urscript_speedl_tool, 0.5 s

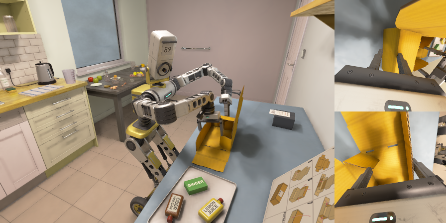R 232 519 843, 18 98 -10, -86 20 46, 106. L 371 495 1021, -5 83 -56, -50 -51 -71, 41. Base. Camera 1434, -1 42 91, 100 2 0

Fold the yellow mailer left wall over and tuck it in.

speedl(in_tool([0.003, 0.000, -0.001, 0.00, 0.00, 0.00]), a=5) # right
rq_move(11) # right
speedl(in_tool([-0.014, 0.024, 0.022, -0.03, -0.01, 0.00]), a=5) # left
rq_move(161) # left
set_base([0.000, 0.001, 0.002])
